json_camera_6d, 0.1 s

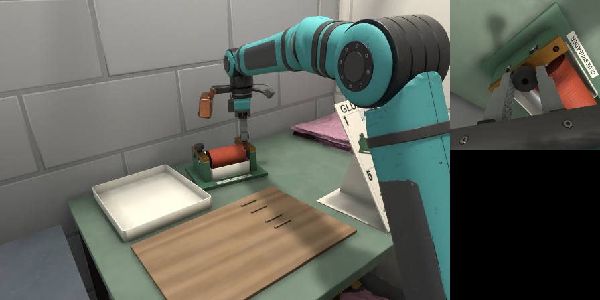R 61 -49 1049, 7 93 36, -7 37 -93, 28. Base. Camera 1256, -8 -93 -36
{"arm": {"position": [0.061, -0.049, 1.049], "rotation": [0.995, -0.042, -0.090, -0.068, 0.366, -0.928], "gripper": 0.028}, "base": [0.000, 0.000, 0.000]}

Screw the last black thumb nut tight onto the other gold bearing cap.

{"arm": {"position": [0.062, -0.049, 1.050], "rotation": [0.803, 0.161, -0.574, -0.592, 0.333, -0.734], "gripper": 0.020}, "base": [0.000, 0.000, 0.000]}
